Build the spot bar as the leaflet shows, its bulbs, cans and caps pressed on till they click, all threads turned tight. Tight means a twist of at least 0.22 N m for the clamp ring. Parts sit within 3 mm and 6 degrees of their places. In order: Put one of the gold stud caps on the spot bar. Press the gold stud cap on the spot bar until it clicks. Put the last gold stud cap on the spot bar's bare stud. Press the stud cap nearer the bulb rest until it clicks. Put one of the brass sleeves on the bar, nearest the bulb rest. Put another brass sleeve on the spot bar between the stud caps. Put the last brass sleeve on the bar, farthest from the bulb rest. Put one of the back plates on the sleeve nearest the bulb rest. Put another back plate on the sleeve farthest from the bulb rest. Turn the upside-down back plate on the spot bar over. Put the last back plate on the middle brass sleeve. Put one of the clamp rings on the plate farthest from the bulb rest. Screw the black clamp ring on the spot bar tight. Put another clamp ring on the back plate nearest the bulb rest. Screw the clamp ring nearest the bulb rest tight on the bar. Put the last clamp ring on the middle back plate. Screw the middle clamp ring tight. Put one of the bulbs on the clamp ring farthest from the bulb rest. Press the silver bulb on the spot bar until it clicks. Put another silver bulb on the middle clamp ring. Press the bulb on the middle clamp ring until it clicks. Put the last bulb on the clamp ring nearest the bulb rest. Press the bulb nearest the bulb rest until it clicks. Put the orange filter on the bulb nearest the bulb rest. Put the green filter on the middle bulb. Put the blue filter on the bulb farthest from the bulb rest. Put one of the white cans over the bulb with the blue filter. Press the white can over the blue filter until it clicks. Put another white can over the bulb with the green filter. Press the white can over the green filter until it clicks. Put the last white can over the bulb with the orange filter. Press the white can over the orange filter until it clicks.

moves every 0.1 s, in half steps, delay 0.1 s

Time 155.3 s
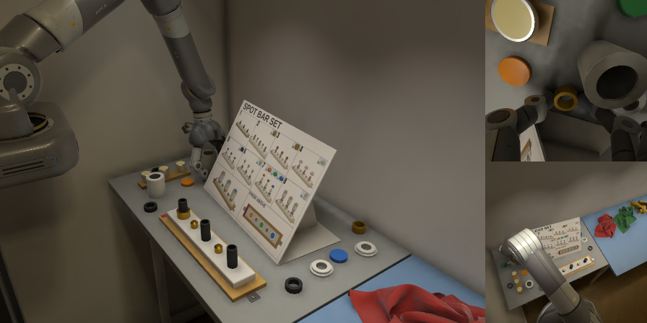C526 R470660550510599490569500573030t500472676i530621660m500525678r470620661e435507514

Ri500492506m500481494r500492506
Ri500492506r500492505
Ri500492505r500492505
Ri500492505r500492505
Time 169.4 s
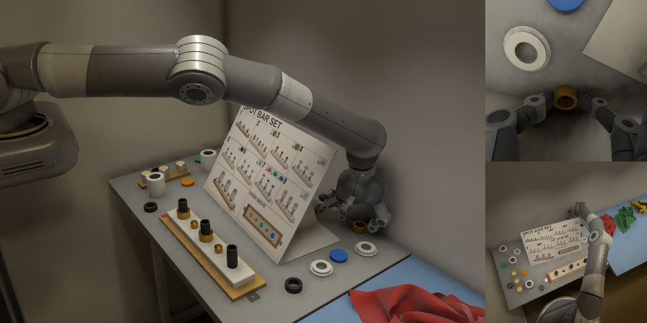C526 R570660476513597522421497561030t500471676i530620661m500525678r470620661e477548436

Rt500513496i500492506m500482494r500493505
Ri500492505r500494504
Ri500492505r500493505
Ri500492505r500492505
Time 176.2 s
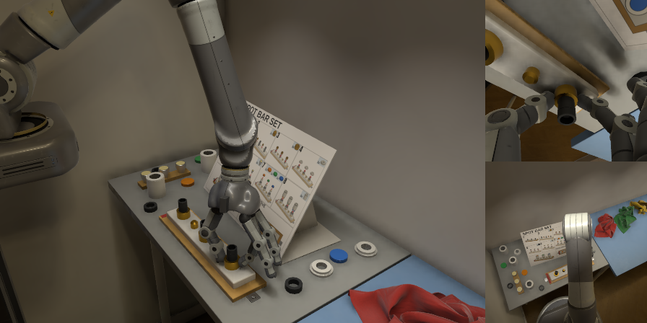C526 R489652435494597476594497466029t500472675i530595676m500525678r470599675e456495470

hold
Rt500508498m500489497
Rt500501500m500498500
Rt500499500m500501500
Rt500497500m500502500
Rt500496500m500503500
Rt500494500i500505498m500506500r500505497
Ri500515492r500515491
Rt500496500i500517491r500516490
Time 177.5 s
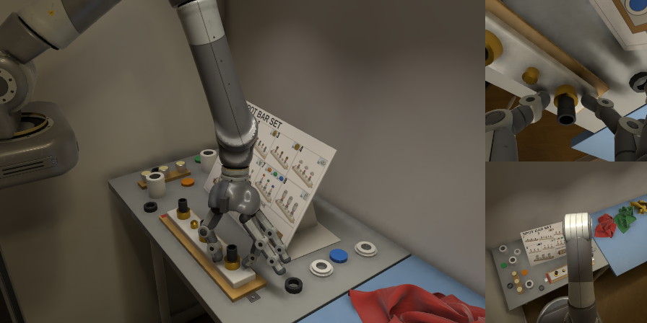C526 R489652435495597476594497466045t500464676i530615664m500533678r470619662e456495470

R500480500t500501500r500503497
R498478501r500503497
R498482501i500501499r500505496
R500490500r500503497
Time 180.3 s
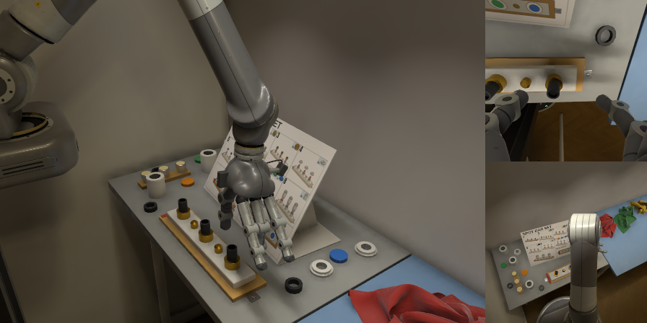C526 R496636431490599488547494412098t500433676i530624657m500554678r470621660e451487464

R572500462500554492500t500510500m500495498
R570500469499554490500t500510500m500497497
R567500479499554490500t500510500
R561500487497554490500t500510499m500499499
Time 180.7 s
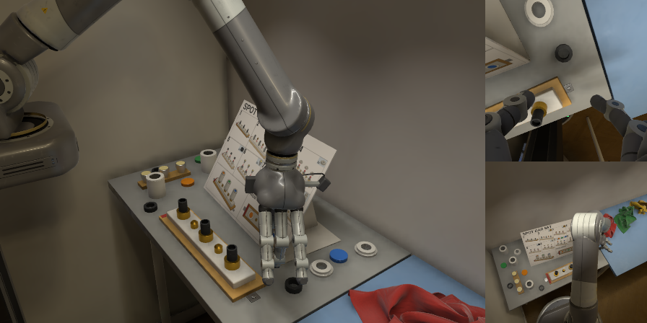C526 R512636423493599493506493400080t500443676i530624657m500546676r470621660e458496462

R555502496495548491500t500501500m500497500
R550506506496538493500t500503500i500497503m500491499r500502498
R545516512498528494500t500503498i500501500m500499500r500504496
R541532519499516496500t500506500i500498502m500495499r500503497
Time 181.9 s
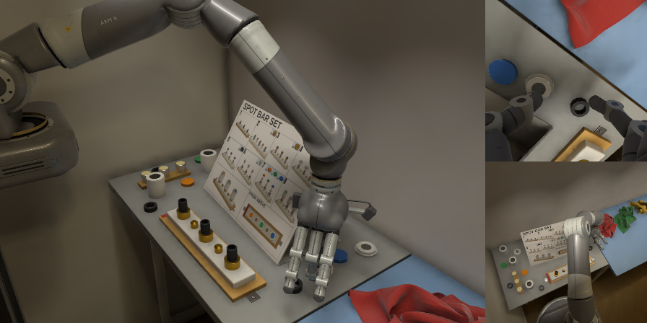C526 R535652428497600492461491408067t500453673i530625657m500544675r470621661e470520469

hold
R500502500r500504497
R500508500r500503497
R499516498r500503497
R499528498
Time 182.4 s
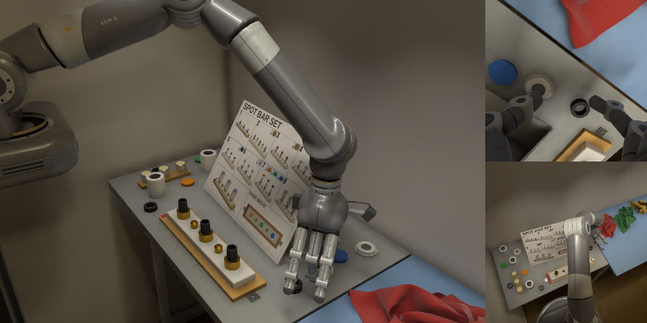C526 R535653428497600492461491408067t500453673i530625657m500544675r470623658e470520468

R500532500
R502524501
R500514500
hold
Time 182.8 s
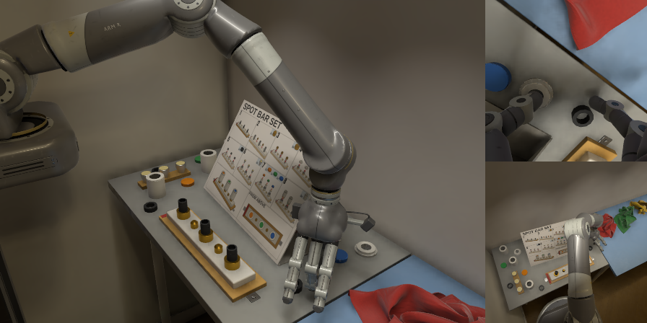C526 R536659428497600492461491408067t500453673i530625657m500544675r470624657e471525468

R499500498
R501500496
R499500490
R496500480
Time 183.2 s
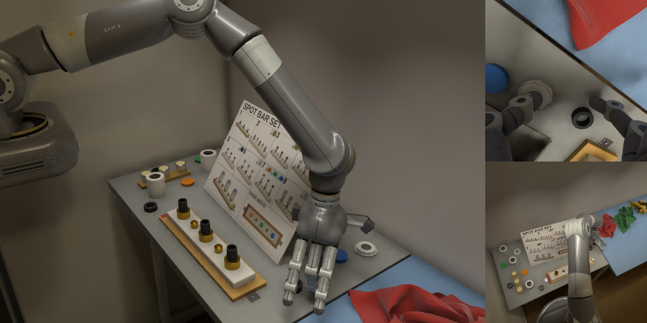C526 R535659428497600492461491408067t500453673i530625657m500544675r470624657e472525467

R496500472
R496500466
R496500464
R495498468500502500500
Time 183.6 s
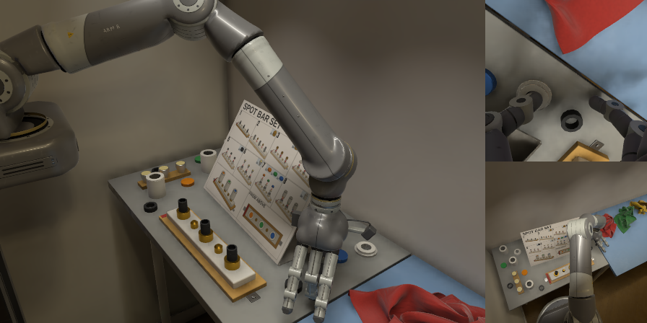C526 R535659422497600492461491408067t500453673i530625657m500544675r470624657e472525464

R497498476
R497500484
R499500490
R499500496
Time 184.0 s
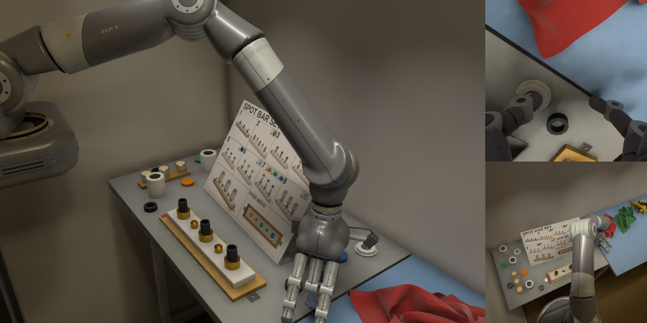C526 R534659416497600492460492409067t500453673i530625657m500544675r470624657e473525460

hold
hold
hold
R500490500
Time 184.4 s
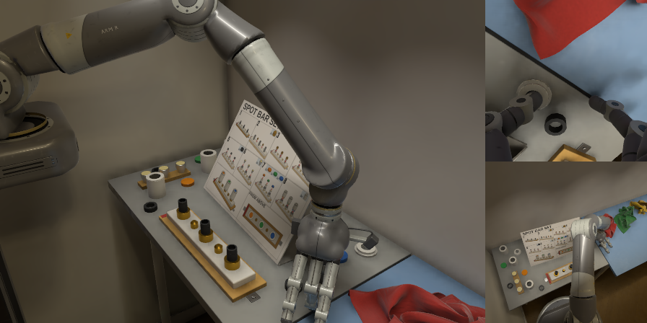C526 R534659416497600492460491409067t500453673i530625657m500544675r470624657e473525460

R500476500
R500462500
R501460502
R505472509502508499500
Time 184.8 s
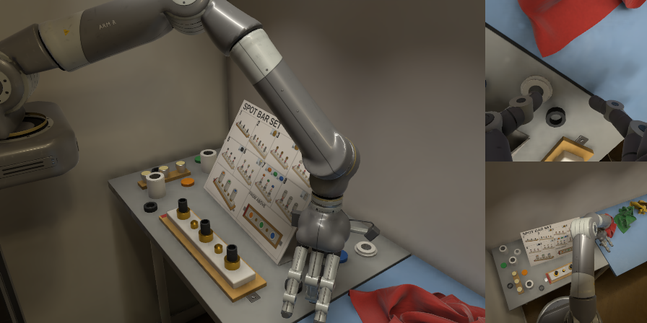C526 R534653416497600492460491409067t500453673i530625657m500544675r470624657e472522461

R508492521504520499500t500503496m500496494
R514512535507534496500t500505493m500495493
R518524547509542495500t500505492m500496492
R516524541507534496500t500504493m500497494
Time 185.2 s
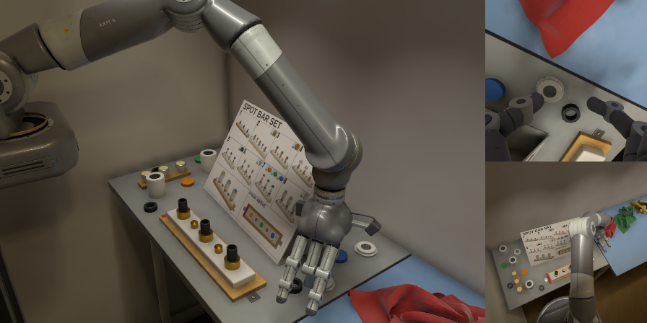C526 R536653422498600497443496418059t500457669i530625657m500539669r470624657e471521463

R512518526505522496500t500502495
R505510511503512497500t500501497m500501500
Rt500499504i500499501m500496499r500499501
Rt500498503i500499500m500500499r500501500
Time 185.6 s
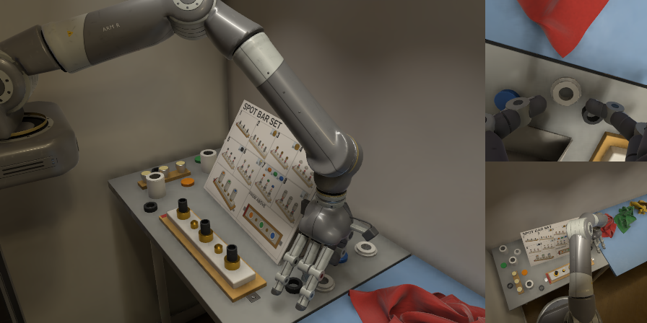C526 R539656427500600500431500427053t500461662i530625657m500538665r470624657e472525465

R500500500t500500501m500499499
R500502500t500501497i500501499m500501500
R500508500m500501500
R500514500
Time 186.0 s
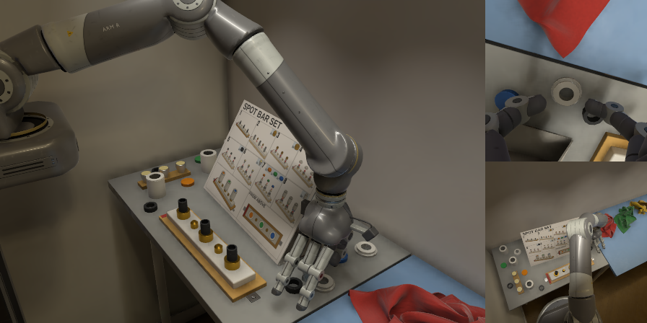C526 R539656427500600500431500427052t500461663i530625657m500536664r470624657e472525465

R500526500
R498536501
R498532501
R500518500
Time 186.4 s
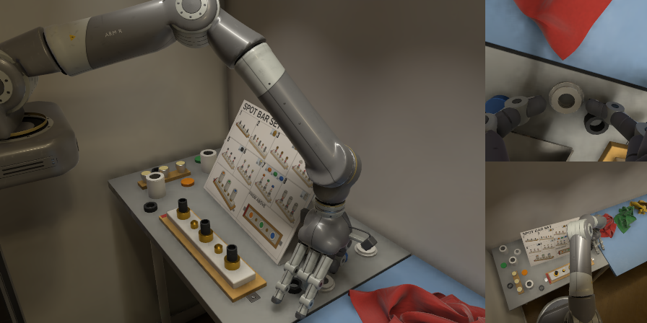C526 R538663427500600500432500427053t500461662i530625656m500537664r470624658e473529464

R499508498
hold
hold
Rt500502497m500496496
Rt500510496m500490496
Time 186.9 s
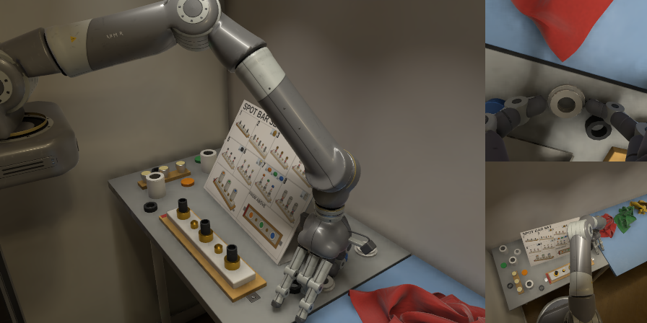C526 R539664427500600500432500427052t500461662i530625657m500537664r470624658e474530464

Rt500501500i500498502m500497499r500500499
Rt500502500i500494505m500495497r500497503
Rt500497501i500499500m500498499r500501499
Rt500499501i500499501m500494498r500502498
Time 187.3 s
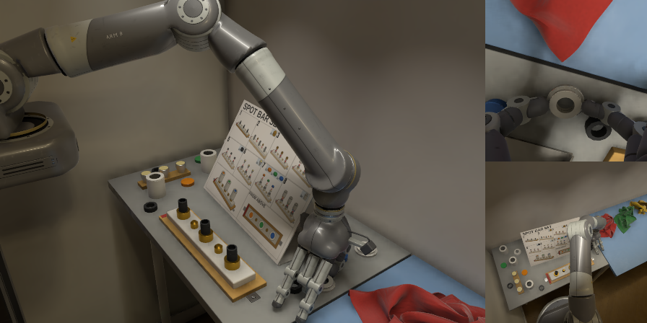C526 R538664427500600500431500427042t500465659i530622660m500530660r470621660e474530464

Rt500502500i500494505m500492498r500498502
Rt500505498m500491497r500492506
Ri500492506
Rt500506496i500492506r500492506
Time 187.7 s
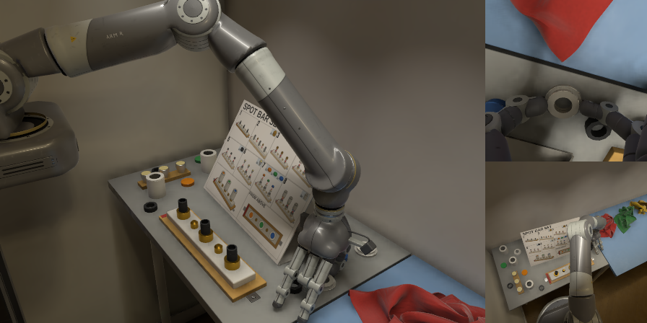C526 R538664427500600500431500427041t500463660i530617664m500528660r470618663e474530464

Ri500492505r500492505
Rt500506497i500492505r500492505
Ri500492505r500492505
R501500502i500492505m500491497r500492505
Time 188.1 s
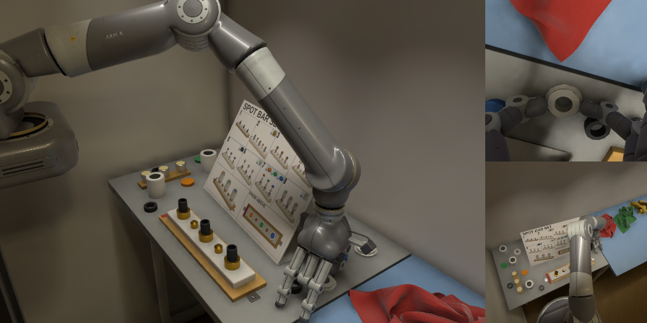C526 R538664427500600500431499427041t500464659i530610668m500528660r470610668e474530464

R501490504i500492505r500492505
R501476504i500492505r500492505
R500450500i500493504r500492504
R499426498
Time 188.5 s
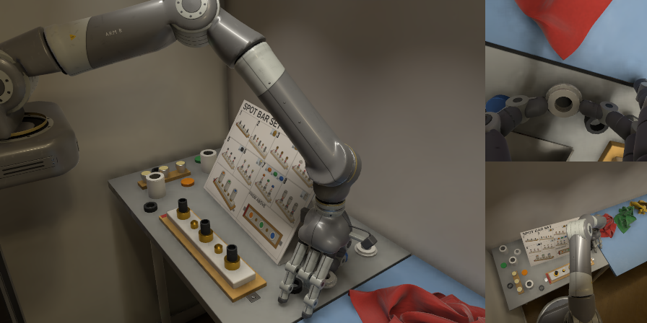C526 R538660427500600500432500427041t500464659i530602673m500528660r470602673e473528465

R500408500i500497501r500495502
R498404501t500505498i500498501r500496502
R488404503i500498501
R474410505501498502500i500497501
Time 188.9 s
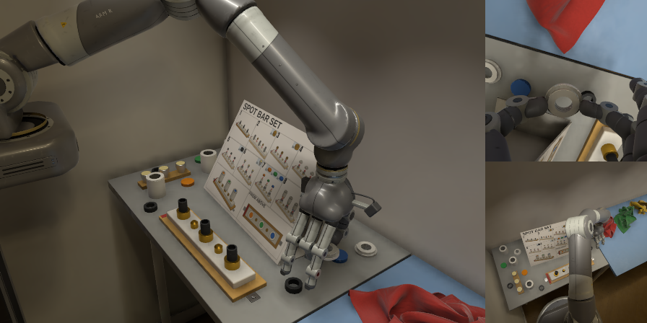C526 R538640427501600500431500427041t500464659i530598675m500528660r470596676e468515466

R451428510501494502500
R430450516501494502500
R411472524501494502500
R400490529498492501500
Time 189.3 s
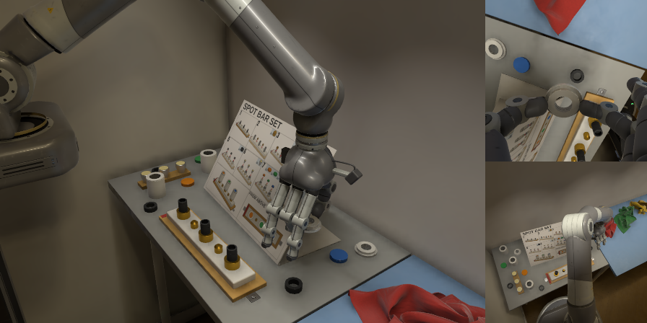C526 R526626430501600500434501425041t500464659i530595676m500528660r470595676e459499470

R395500534498492501500
R397500540501492502500
R401500547501492502500
R404500555501492502500
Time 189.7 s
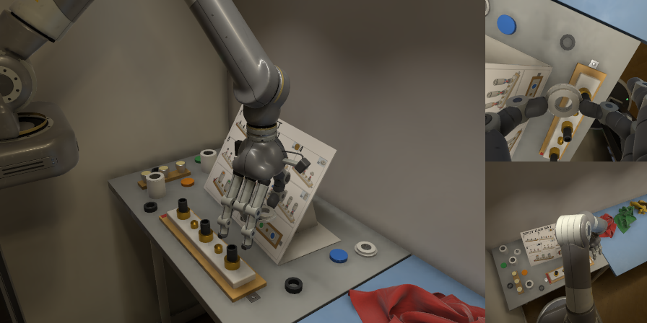C526 R503625438501600500439501421041t500464659i530595676m500528660r470595676e446486474

R406500565499492502500
R409500572499494502500
R411504580501494502500
R413512588501492502500
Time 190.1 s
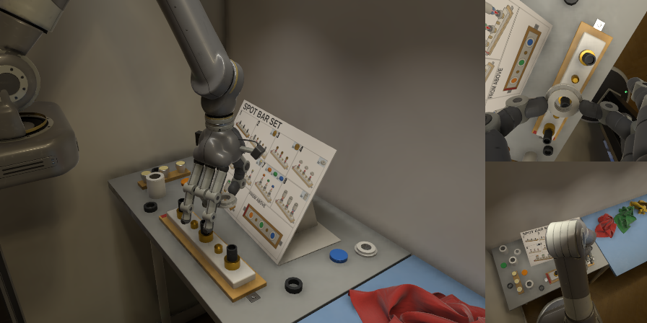C526 R482625454501600500443500418041t500464659i530595676m500528660r470595676e432476479

R415526593501492502500
R418542597501492502500
R428552588501494502500
R440552574501494502500
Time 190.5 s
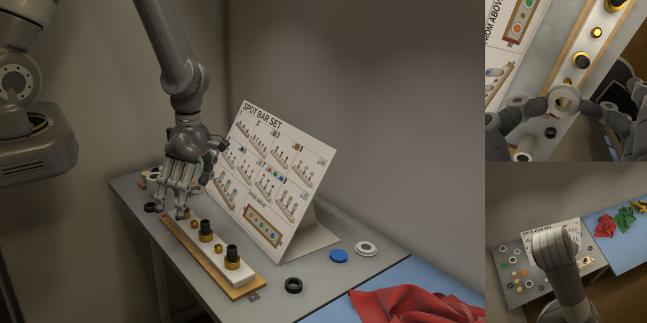C526 R463633475500600500449500414041t500464659i530595676m500528660r470595676e423474486

R459540552e513516515
R475524530502498499500
R491510513
hold
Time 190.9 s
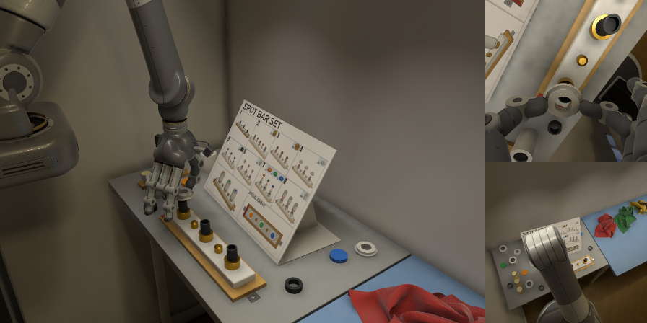C526 R455641485500600500451500413041t500464659i530595676m500528660r470595676e424478491

Ri500499500m500491496
R500498500
hold
R498502499
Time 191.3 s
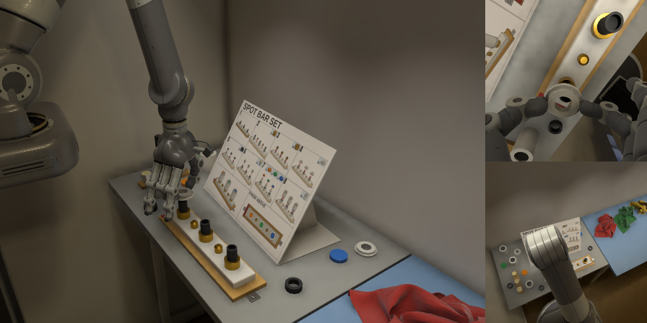C526 R455641485500600500451500413041t500464659i530594676m500528660r470595676e424478491

R497506497502500501500
R498510494
R499510496
R498510501
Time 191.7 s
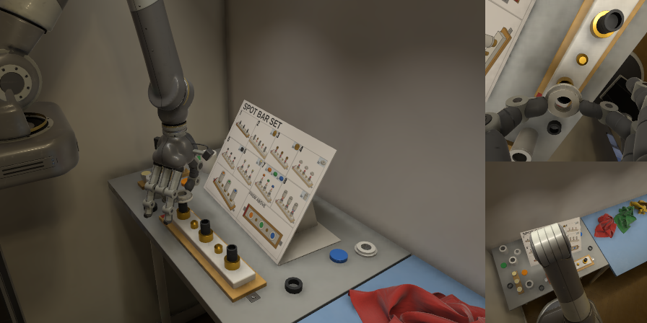C526 R455642484500600501451501413041t500464659i530594676m500528660r470595676e427478489

R499508502
R500506500
R502504499
R500504500
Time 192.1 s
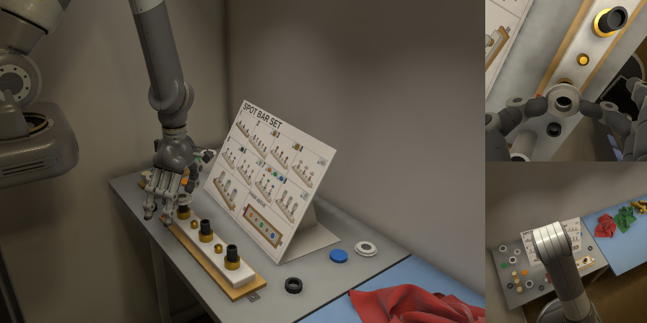C526 R455644484500600501451501413041t500463659i530594676m500528660r470595676e429479488

R500506500
R500508500
R500508500
R500500500
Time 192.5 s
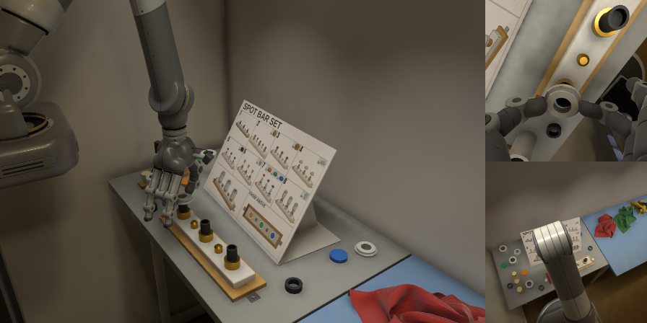C526 R455645484500600501451501413041t500463659i530594676m500527658r470595676e430480488

hold
hold
hold
hold
hold
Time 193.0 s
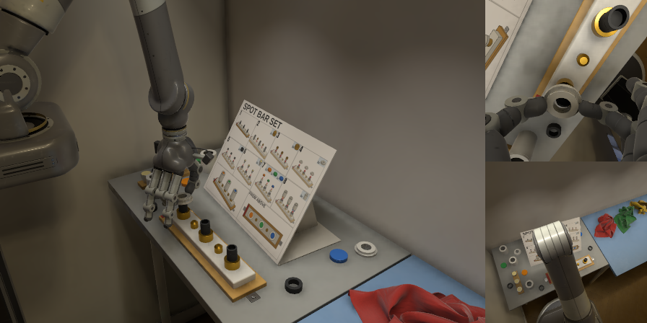C526 R455645484500600501451501413041t500462659i530594676m500527659r470595676e430480488

R502492499
R502484499
R500480500
R498482501
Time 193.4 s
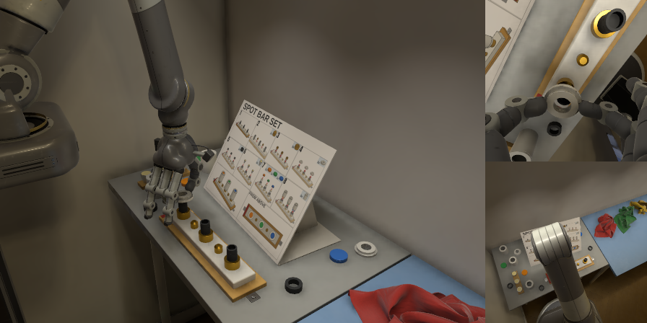C526 R455642484500600501451501413041t500463659i530594676m500527659r470595676e428479489

R500490500
hold
R500500500
hold
R500500500
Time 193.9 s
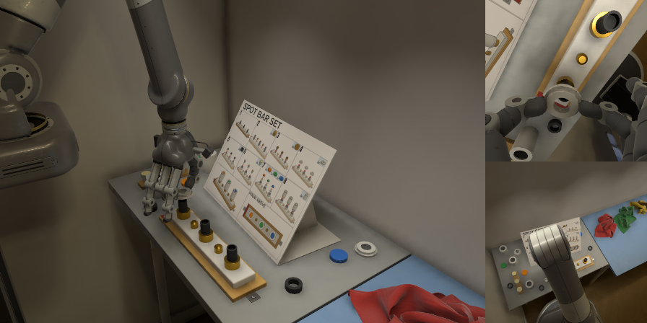C526 R455640484500600501451501413041t500463659i530594676m500527659r470595676e425477489

R499506498506498500500
R501510496513498500500e542498444
R502508493
R501508496
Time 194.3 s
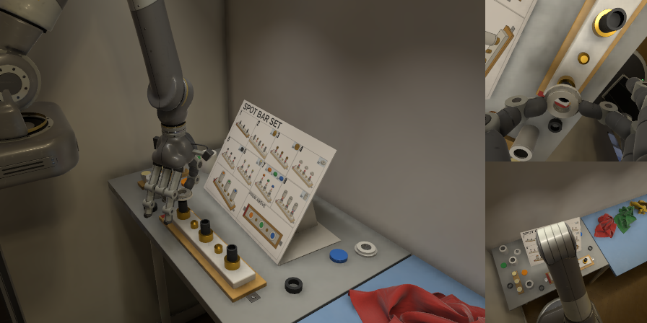C526 R455642484500600506451505413041t500463659i530594676m500527659r470595676e430477483

R499510502
R501508502502502499500
R501506498
R499504498
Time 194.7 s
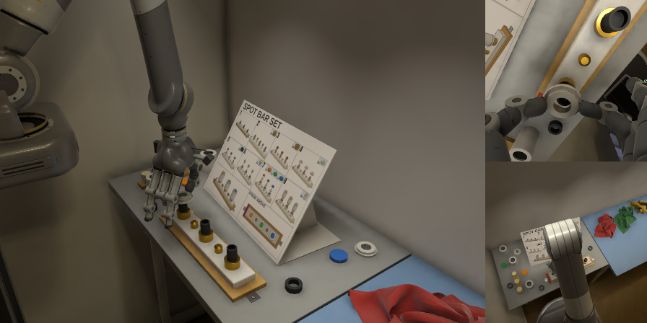C526 R455644484500600507451506413041t500463659i530594676m500527659r470595676e434478480

R499504502
R500504500
R501506498
R502510499
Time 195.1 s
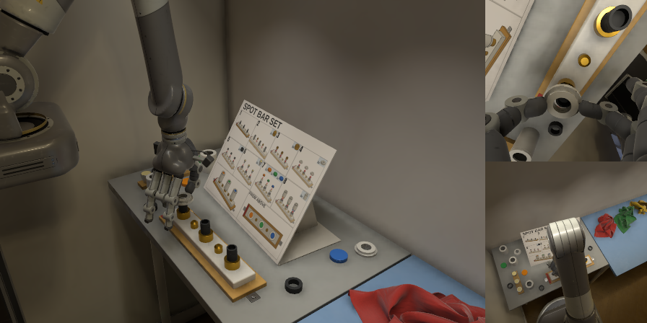C526 R455644484500600507451506413041t500462659i530594676m500527659r470595676e435479479

R500500500
hold
hold
hold
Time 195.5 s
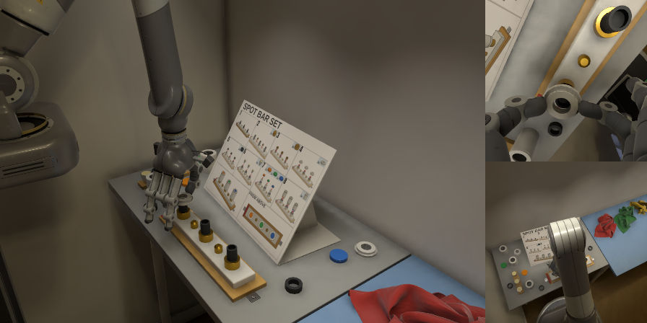C526 R455645484500600507451506413041t500462659i530594676m500526658r470595676e435479479

hold
hold
R500494500
R500486500
R500476500
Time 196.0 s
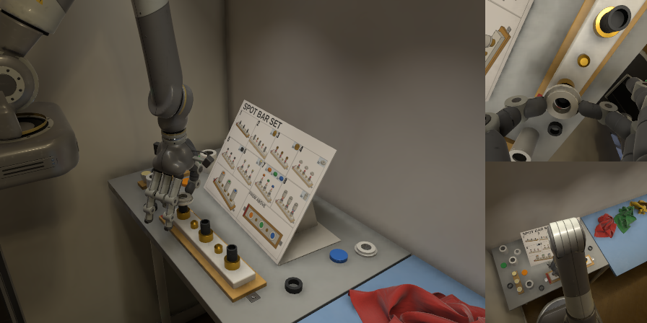C526 R455644484500600508451506413041t500462659i530594676m500526659r470595676e435479479

R500470500
R500476500
R500484500
R500492500
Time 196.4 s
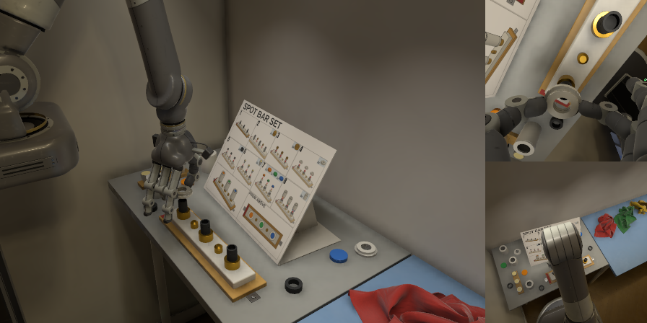C526 R455639484500600508451507413041t500462659i530594676m500527659r470595676e428475481

hold
hold
hold
R502504499498500499500
R500510500
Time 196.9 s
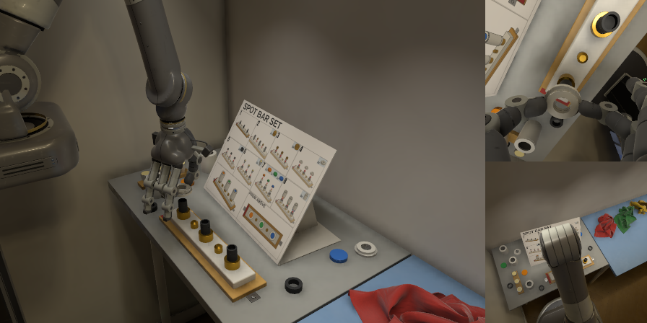C526 R455638484500600507451506413041t500462659i530594676m500527659r470595676e426474482

R500512500499500498500
R500510500499500496500
R500510500
R498510501497500497500
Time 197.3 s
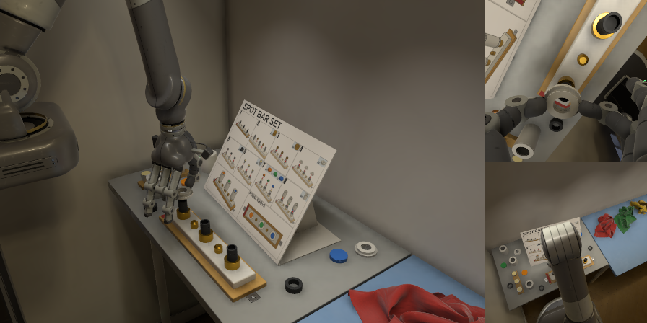C526 R455640484502600506451506413041t500462659i530594676m500527659r470595676e428476482

R498510501
R499510498
R500510500
R500510500
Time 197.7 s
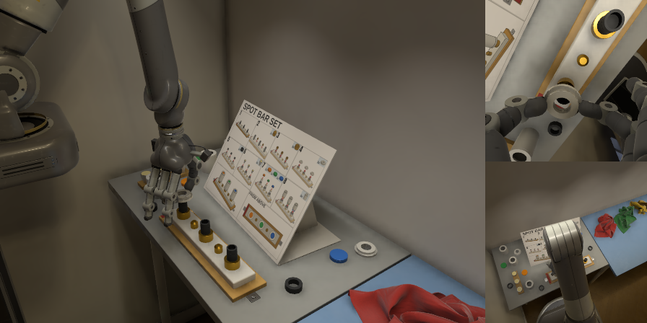C526 R455643484503600505451506413041t500462659i530594676m500527659r470595676e432477480

R500508500
R500504500
R500504500
R500504500
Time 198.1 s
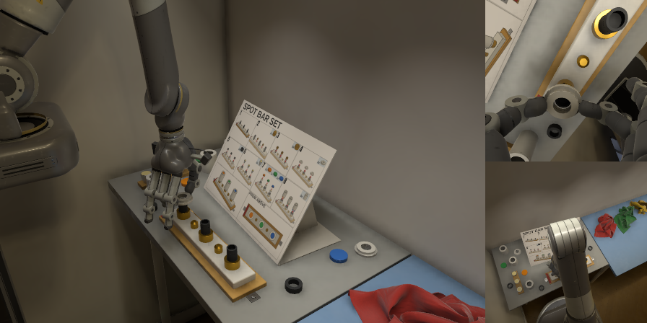C526 R455644484503600505451506413041t500462659i530594676m500527659r470595676e435478478

R502504499
R500506500
R500510500
R499510498
